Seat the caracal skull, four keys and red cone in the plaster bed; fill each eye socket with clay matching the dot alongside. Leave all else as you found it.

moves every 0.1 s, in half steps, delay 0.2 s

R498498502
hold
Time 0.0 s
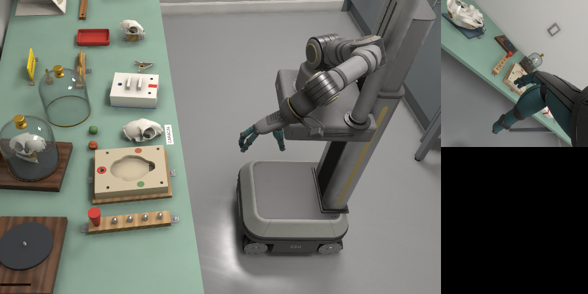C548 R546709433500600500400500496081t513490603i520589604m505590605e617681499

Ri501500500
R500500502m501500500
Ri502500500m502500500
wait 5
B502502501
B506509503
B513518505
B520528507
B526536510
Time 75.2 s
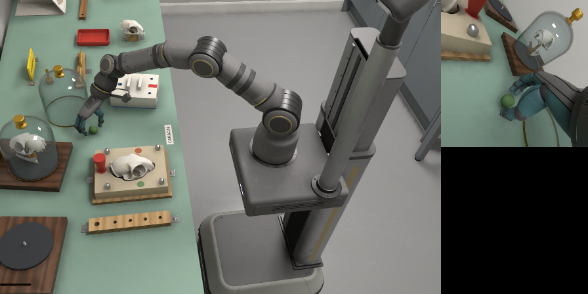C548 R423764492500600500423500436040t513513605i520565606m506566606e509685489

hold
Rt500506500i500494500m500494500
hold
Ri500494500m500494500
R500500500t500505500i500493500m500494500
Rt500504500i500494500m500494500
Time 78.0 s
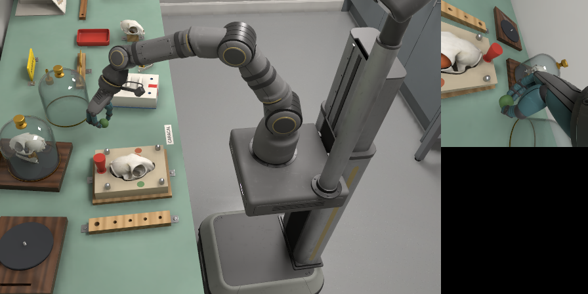C548 R437740475496598518429510431020t513518605i520550606m506550606e528664476

R587494401524486521500
R587498403524486525500
R584502407523486527500
R579504410521488527500
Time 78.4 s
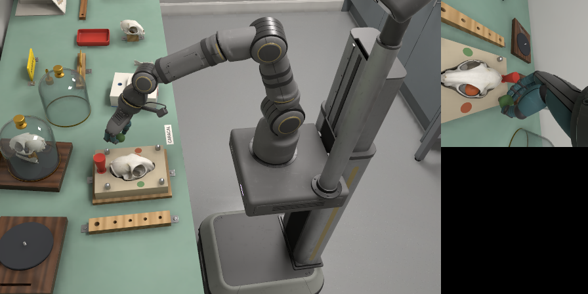C548 R452737458486593533433516427019t513518605i520550606m506549606e545656471

R574506413520488524500
R561512427518488522500
R538530454517490520500
R514546482513492515500
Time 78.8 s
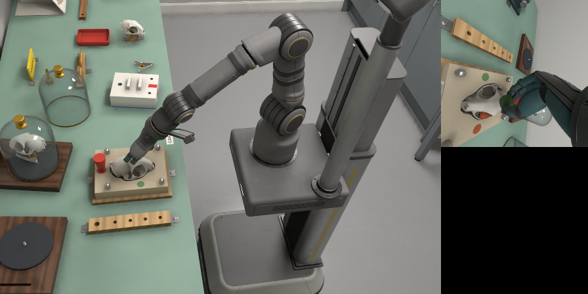C548 R466737443468584543437515424019t513518605i520550606m506549606e557654473

R498550502
R492542509505498505500
R492524509
hold
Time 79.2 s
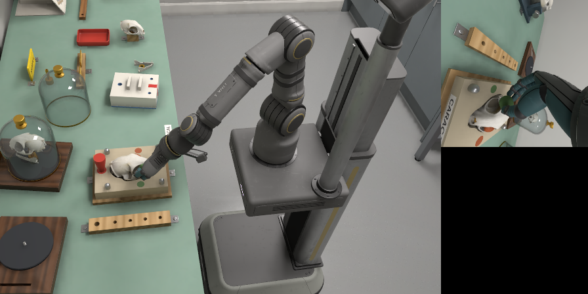C548 R470744437458577548439516422019t513518605i520550606m506549606e556654471

R497502504
hold
hold
hold
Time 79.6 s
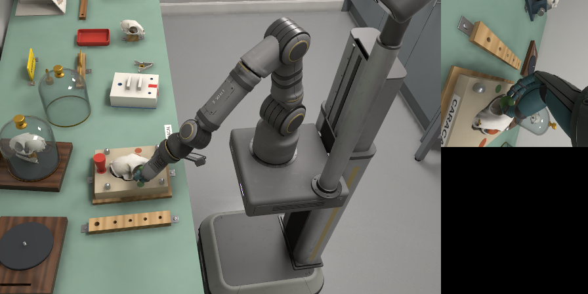C548 R469747438457576549439516422019t513518605i520550606m506549606e554655469

hold
R493506505
R486514509
R483520513
R483522513
R487518512
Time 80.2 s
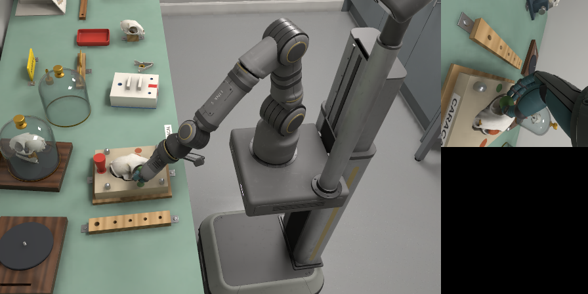C548 R468748439457576549439516422019t513518605i520550606m506549606e553655468

R490514510
R495508507
hold
R498502502
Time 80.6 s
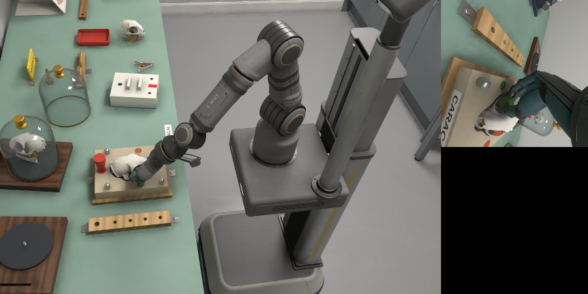C548 R466751441457576549439516422019t513518605i520550606m506549606e550656467

hold
hold
hold
Rt500506499i500499500m500500499
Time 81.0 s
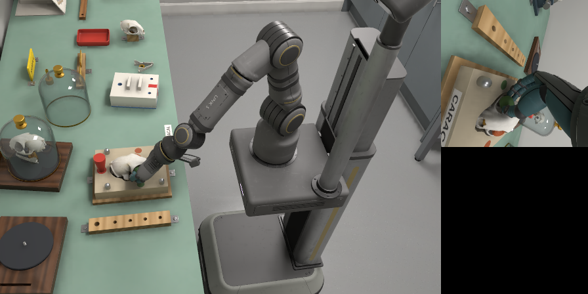C548 R466752441457576549439516422019t513518605i520550606m506549606e549656467

Rt500501500i500507500m500508500
Rt500498500i500512500m500513500
Ri500511500m500512500
Rt500497500i500507500
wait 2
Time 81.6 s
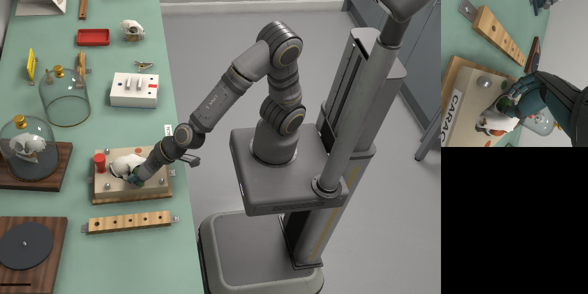C548 R466752441457576549439516422030t512518605i520560606m506560606e549656466

hold
Rm500499500
R500498500
R498492491
R494486478
R487490473
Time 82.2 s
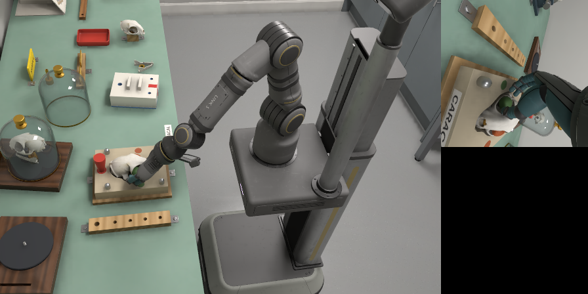C548 R466752441457576549439516422034t512516605i520563606m506562606e549656466

R482498476
R480506490
R484508501
hold
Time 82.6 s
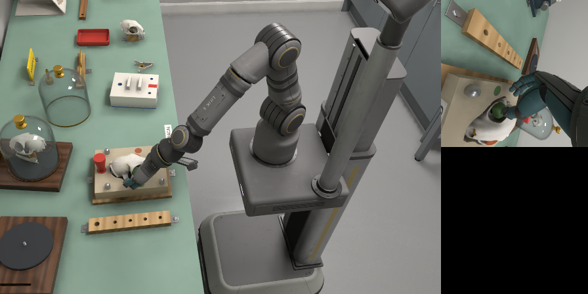C548 R464750437457576549439516422034t512516605i520563606m506562606e548656465

R498498502500500502500
R505480493
R513466486
R517458487
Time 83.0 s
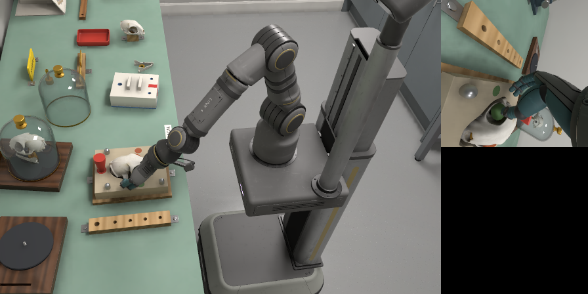C548 R462751437457576549439516422034t512516605i520563606m506562606e547657464

R514462493
R509474498
hold
hold
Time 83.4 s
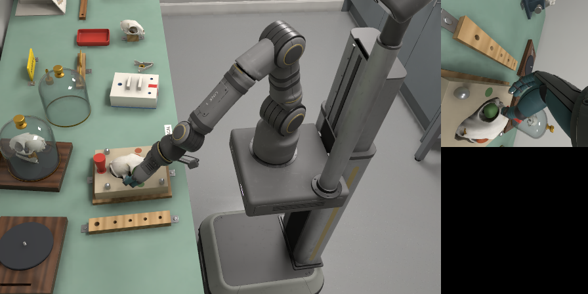C548 R465745435456575549439515422034t512516605i520563606m506562606e551655467

hold
R505486495t500498500i500502500m500502500
R513470488496504497500t500493500i500507500m500508500
R522446484491510496500t500487500i500513500m500513500
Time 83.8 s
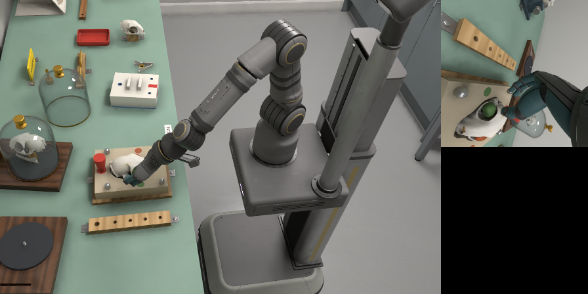C548 R465744434457575549439516422034t512516605i520563606m506562606e552655467

R525430485483518495500t500484500i500516500m500516500
R527422489479522494500
R526424493479524492500
R521440496483518493500
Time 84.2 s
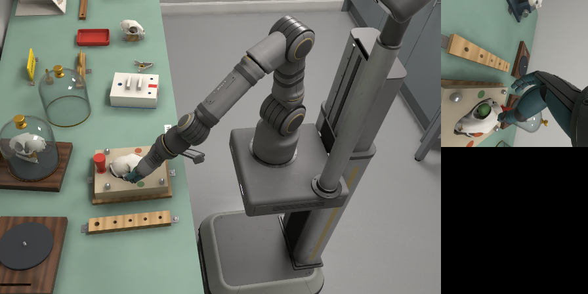C548 R469734432461579547434512426062t512502605i520577606m506577606e557654471

R515456497487514493500
R506476499493508496500
hold
R500498500
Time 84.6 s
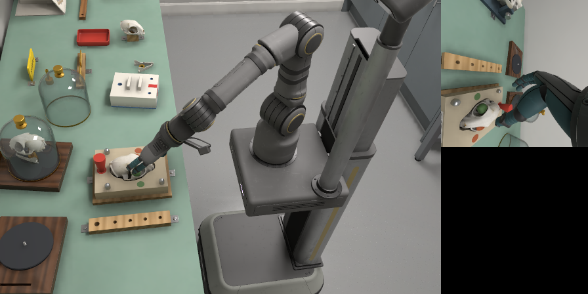C548 R473724431470585543427508432070t512498605i520580606m506580606e563653475

hold
hold
hold
hold
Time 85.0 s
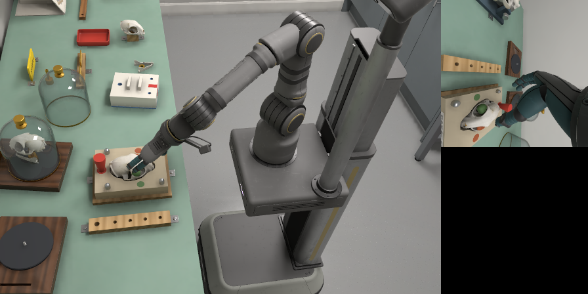C548 R473724431470586542426507433070t512498605i520580606m506580606e563653475

hold
hold
hold
hold
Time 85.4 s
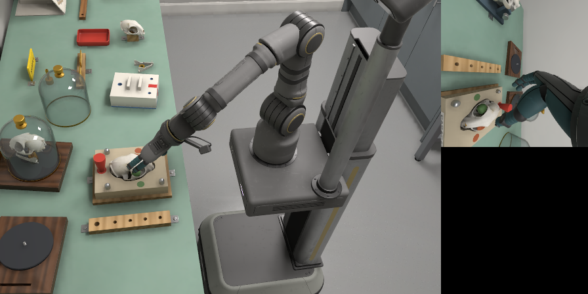C548 R473724431470586542426507433070t512498605i520580606m506580606e563653475

hold
hold
hold
hold
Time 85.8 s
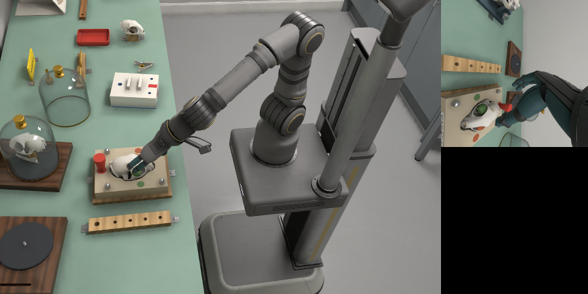C548 R473724431470586542426507433070t512498605i520580606m506580606e563653475

done
